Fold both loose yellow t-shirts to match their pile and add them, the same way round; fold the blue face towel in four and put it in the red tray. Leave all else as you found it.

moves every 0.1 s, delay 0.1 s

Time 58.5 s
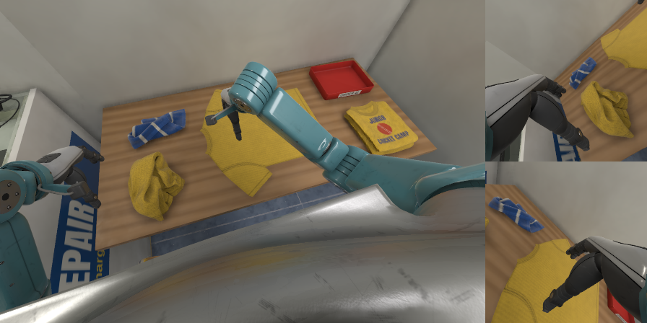C561 R493608347500600500469500595096t515488623i521606624m504606625e560595300 L416602298500600500531500405096t515512623i521394624m504394625e413603223 E482561

hold
B500497500
B501488500
B502476500
B504464500
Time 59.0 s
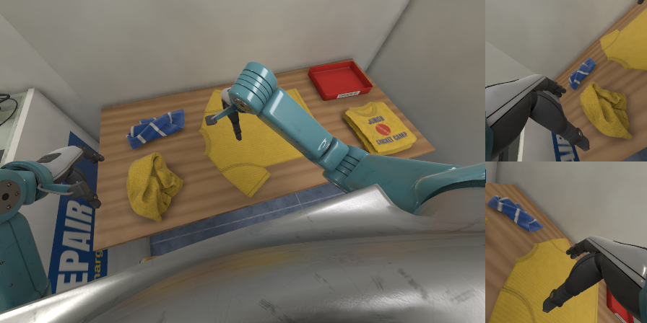C561 R494608347500600500469500595096t515488623i521606624m504606625e560595300 L417602298500600500531500405096t515512623i521394624m504394625e413603223 E482561

B505454500
B505446501
B505441501
B506437500
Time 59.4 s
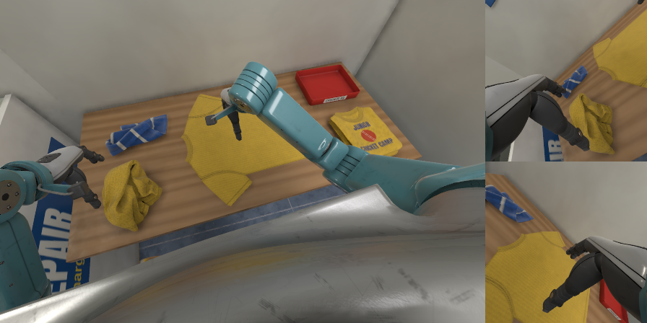C561 R493608347500600500469500595096t515488623i521606624m504606625e560595300 L416602298500600500531500405096t515512623i521394624m504394625e414603223 E482561

B506435500
B506436500
B506439501
B506445501
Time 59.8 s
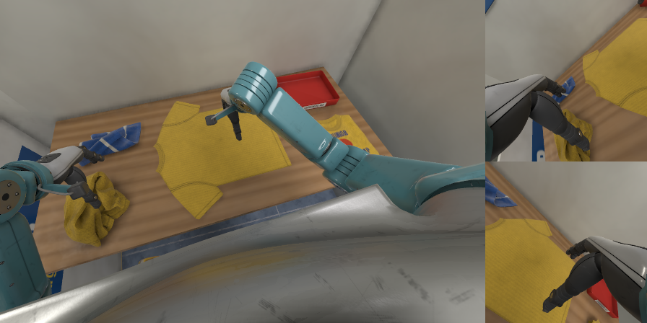C561 R493608347500600500469500595096t515488623i521606624m504606625e560595300 L416601298500600500531500405096t515512623i521394624m504394625e413603223 E482561

B505452500
B503461500
B502472500
B501484500
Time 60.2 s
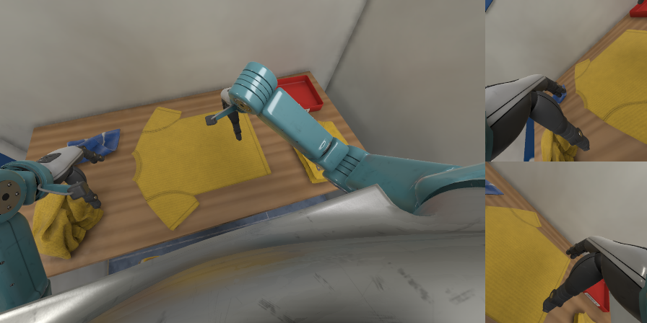C561 R493608347500600500469500595096t515488623i521606624m504606625e559595300 L416601298500600500531500405096t515512623i521394624m504394625e413603223 E482561

hold
hold
hold
hold
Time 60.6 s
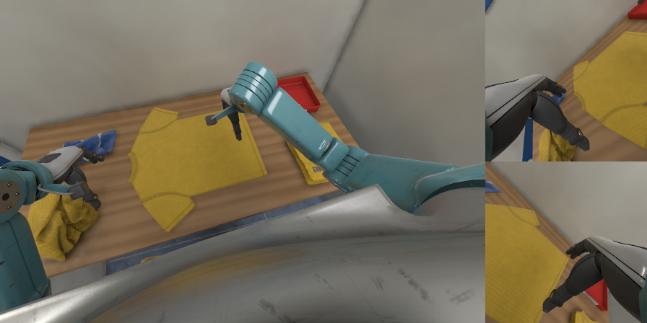C561 R493608347500600500469500595096t515488623i521606624m504606625e561595300 L416602298500600500531500405096t515512623i521394624m504394625e414603223 E482561

hold
hold
hold
R500501500 L500501500
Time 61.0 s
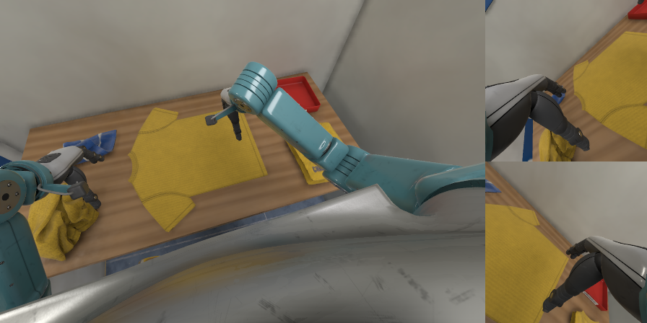C561 R493608347500600500469500595096t515488623i521606624m504606625e560595300 L416602298500600500531500405096t515512623i521394624m504394625e413603223 E482561

R500506500e496509496 L500506500e499505500
R500514500e493519494 L500514500e497513500
R500522500e492527493 L500521500e497520500
R500526500e493530492 L500526501e496521498
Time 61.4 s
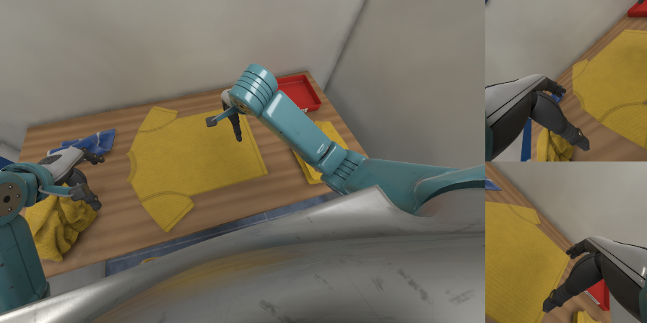C561 R493609346500600500469500595096t515488623i521606624m504606625e559597297 L417602297500600500531500405096t515512623i521394624m504394625e413602222 E482561

R500527500e494529492 L500529502499500500500e496522497
R500525500500500500500e494527494 L499528501e498521499
R500521501e494525497 L499525501499500499500e499522501
R500521500e494526497 L499526501498500499500e499522502
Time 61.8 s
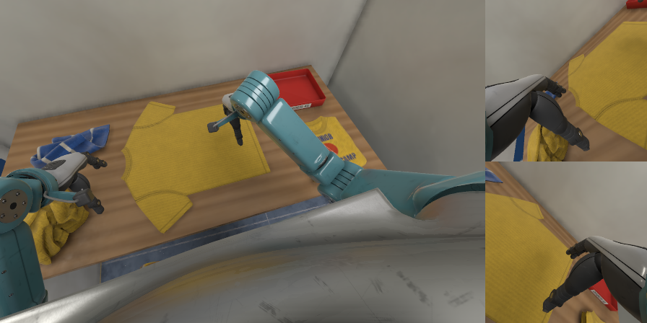C561 R494610344500600500469500595096t515488623i521606624m504606625e557600292 L417605295500600498531498405096t515512623i521394624m504394625e413602219 E482561

R500521500e494526497 L500526502e499522502
R500520500e493526496 L500525502498500500500e500522502
R500515500e491524497 L500520501e499521505
R500508500e490519498 L500512500e498516506
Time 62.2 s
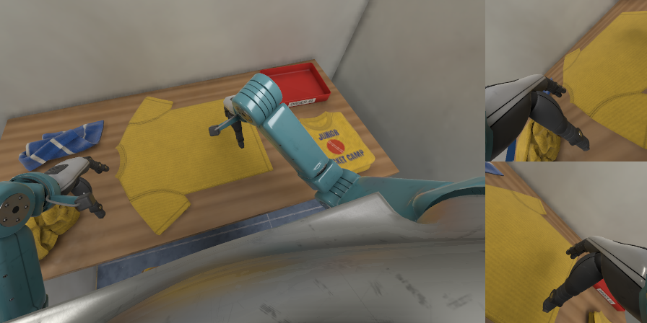C561 R495609341500600500469500595096t515488623i521606624m504606625e555602287 L418606293501600496531496405096t515512623i521394624m504394625e413602217 E482561

Re493509498
hold
R500500499 L500500500
hold
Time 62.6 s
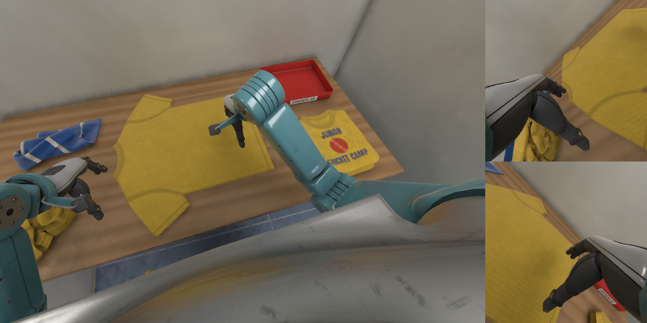C561 R495608340500600500469500595096t515488623i521606624m504606625e553602287 L418605292501600496531496405096t515512623i521394624m504394625e413602218 E482561

Lm500501500
R502503500t500506501i500494501m500494500 L502503501t500494501i500506501m500506500
R506505498t500511501i500489501m500488500e511501499 L506506501500501499500t500489501i500511501m500512500
R509508497t500511501i500488501m500488500e517501500 L510509502t500488501i500512501m500512500
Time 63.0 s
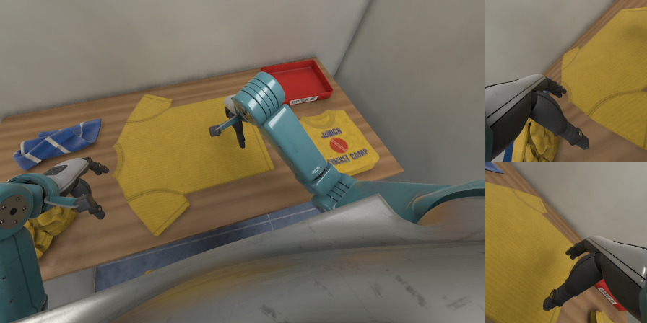C561 R496609340500600500469500595090t515494624i521599626m504600625e555602286 L419606293501600496531496405091t515506624i521401626m504400625e414603217 E482561

R510509497t500512500i500488500m500488500e519501499 L511510502501501500500t500487500i500512500m500512500
R510510497t500512500i500489500m500488500e517501496 L511511502t500488500i500511500m500512500
R511510497t500512500i500489500m500488500e516502493 L512512502501501500500t500488500i500511500m500512500
R512512496t500512500i500489500m500488500e512505487 L513512502501502500500t500488500i500511500m500512500
